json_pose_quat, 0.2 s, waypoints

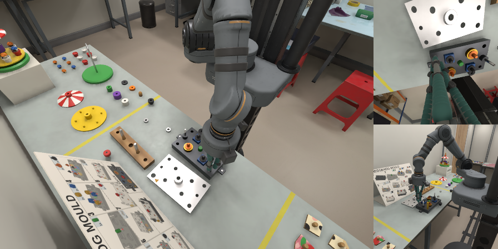R 407 172 77, -1 0 -100, 49 -87 0, 10. Base. Camera 694 293 657, -48 -41 -78, -67 74 3
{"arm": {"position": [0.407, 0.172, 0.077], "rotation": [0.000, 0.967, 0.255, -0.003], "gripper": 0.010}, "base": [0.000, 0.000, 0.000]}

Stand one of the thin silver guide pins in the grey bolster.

{"arm": {"gripper": 0.020}}
